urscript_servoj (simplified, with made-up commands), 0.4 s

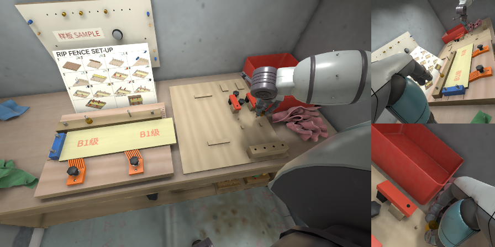R joints 53 90 -66 126 46 -94 138, 415 -577 79, 0 0 -100, -7 -100 0, 13, tips 21 40 153, 34 74 155, 9 74 154. L joints 84 77 -74 79 144 -74 -87, 635 511 242, 9 -33 -94, -22 91 -35, 119, tips 21 14 152, 30 -130 154, 6 -130 154. Torso joints 527. Base. Head -27 54. Camera 144 -34 653, 53 -27 -81, -46 -89 0
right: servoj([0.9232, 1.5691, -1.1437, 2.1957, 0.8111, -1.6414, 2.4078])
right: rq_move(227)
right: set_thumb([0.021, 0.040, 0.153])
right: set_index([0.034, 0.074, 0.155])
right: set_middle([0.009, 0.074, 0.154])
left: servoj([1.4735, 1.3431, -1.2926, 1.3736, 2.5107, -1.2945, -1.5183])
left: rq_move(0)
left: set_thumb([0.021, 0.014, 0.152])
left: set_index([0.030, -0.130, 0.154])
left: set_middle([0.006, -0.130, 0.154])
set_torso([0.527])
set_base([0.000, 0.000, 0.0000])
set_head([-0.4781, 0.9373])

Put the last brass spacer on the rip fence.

right: servoj([1.0362, 1.4587, -1.1745, 2.3406, 0.6932, -1.7146, 2.1930])
right: rq_move(255)
right: set_thumb([0.023, 0.049, 0.151])
right: set_index([0.033, 0.068, 0.153])
right: set_middle([0.009, 0.070, 0.153])
left: servoj([1.4724, 1.3427, -1.2935, 1.3732, 2.5107, -1.2939, -1.5189])
set_head([-0.4770, 0.9374])
